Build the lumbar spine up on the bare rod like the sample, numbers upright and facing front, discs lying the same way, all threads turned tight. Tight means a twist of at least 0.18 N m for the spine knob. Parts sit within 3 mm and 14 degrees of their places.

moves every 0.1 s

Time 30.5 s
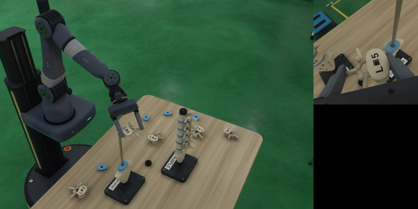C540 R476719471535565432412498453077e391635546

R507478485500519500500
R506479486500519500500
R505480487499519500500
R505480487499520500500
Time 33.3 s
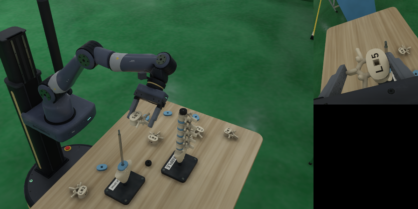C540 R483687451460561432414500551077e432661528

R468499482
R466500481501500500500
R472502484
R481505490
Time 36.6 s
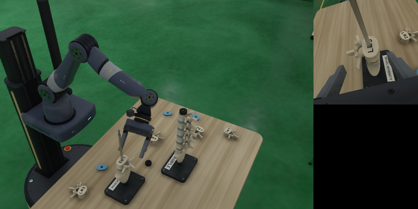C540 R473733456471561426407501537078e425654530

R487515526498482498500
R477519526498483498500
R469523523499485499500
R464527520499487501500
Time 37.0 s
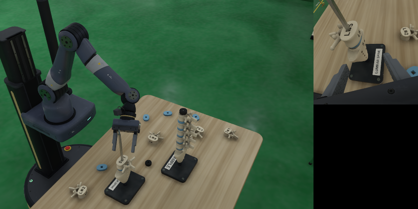C540 R463742467491559420401503513069e415646537

R461530517500487502500
R460530515501487502500
R459530514502487501500
R461529513502488501500
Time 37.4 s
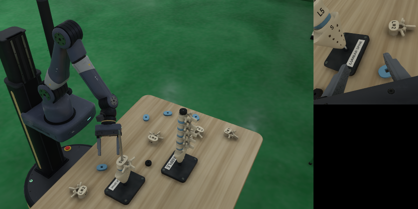C540 R446755474506561421400501494069e409643538

R466524511502490502500
R474518509502493502500
R486509505502496501500
R496503501
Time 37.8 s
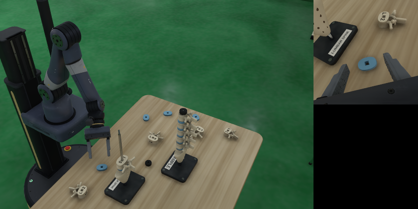C540 R436762477512563423401500484069e408643535

R500500499500500500500
hold
R500501499
R502508493
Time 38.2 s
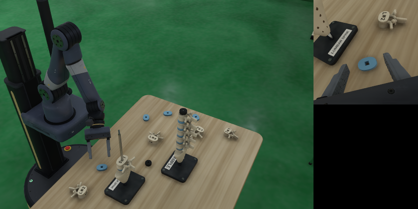C540 R437762477512563423401500484069e409643534

R504517487
R504521485
R503520487499500500500
R501514492
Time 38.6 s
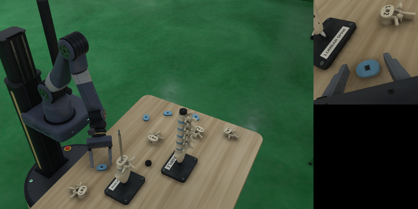C540 R438771471512563423401499485069e417650526

R500508496
hold
hold
R500499500500500500472
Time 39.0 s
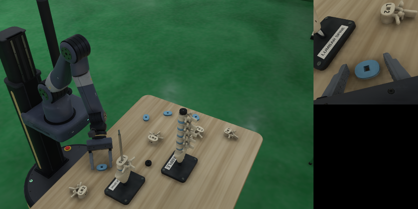C540 R438772470512562423401500485068e418652524

hold
hold
R499500501
hold
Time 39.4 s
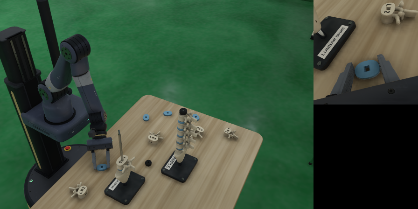C540 R438772470512562423401500485047e418652525

hold
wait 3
R499488500
R500474499500499500500
R504462496500494499500
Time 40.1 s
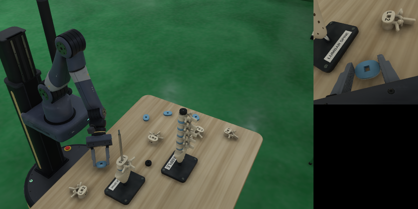C540 R439765470513563423401500483047e414648528

R508456493500488499500
R509454491500484499500
R510455489499483498500
R511454488499482498500
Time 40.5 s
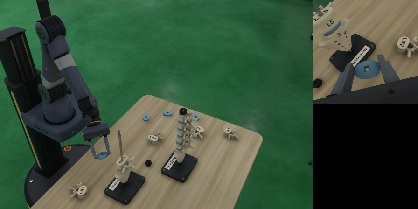C540 R444746466532562428408502460047e394637537

R511452488500483498500
R511450488500484498500
R513451489499484498500
R512454490499485499500
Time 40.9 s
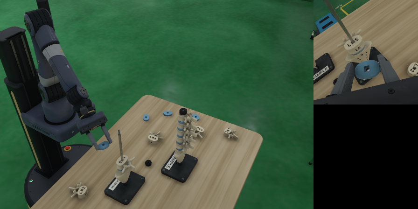C540 R449725461551560439421504439047e380634546

R510458491499487500500
R509458491499488501500
R510454491500487502500
R510451490500486502500
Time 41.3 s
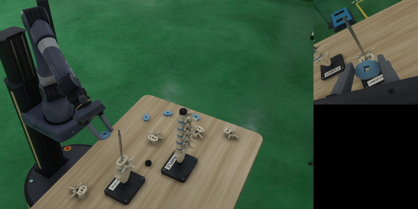C540 R453705456561561449434502424047e376633551

R510451490500486501500
R509456492500487501500
R507465494500490501500
R505478496500494501500
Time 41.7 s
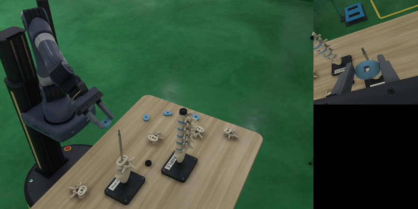C540 R457688453567562460448501414047e376633549

R502491498500497500500
hold
hold
hold
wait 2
